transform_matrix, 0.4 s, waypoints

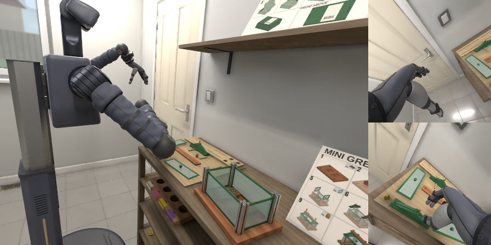R 435 -68 106, 3 0 -100, 100 -4 3, 28, tips 15 25 124, 23 68 125, 6 68 125, -10 40 66, -22 39 59. L 456 260 388, 0 0 -100, -100 0 0, 96, tips 15 12 123, 21 -106 124, 4 -106 125, -13 -107 122, -28 -104 102. Base. Camera -79 -930 484, 60 75 -26, 79 -61 8
right matrix: 0.041 0.999 0.027 0.435 0.999 -0.041 -0.003 -0.068 -0.002 0.027 -1.000 0.106; gripper: 0.028; thumb: 0.015 0.025 0.124; index: 0.023 0.068 0.125; middle: 0.006 0.068 0.125; ring: -0.010 0.040 0.066; little: -0.022 0.039 0.059
left matrix: 0.000 -1.000 -0.001 0.456 -1.000 0.000 0.000 0.260 0.000 0.001 -1.000 0.388; gripper: 0.096; thumb: 0.015 0.012 0.123; index: 0.021 -0.106 0.124; middle: 0.004 -0.106 0.125; ring: -0.013 -0.107 0.122; little: -0.028 -0.104 0.102
base: 0.000 0.000 0.000

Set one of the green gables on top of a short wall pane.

right matrix: 0.084 0.996 0.026 0.434 0.996 -0.084 -0.005 -0.054 -0.003 0.027 -1.000 0.097; thumb: 0.015 0.026 0.124; little: -0.021 0.039 0.059
left matrix: 0.000 -1.000 -0.001 0.456 -1.000 0.000 0.000 0.259 0.000 0.001 -1.000 0.388
base: 0.000 0.000 -0.001
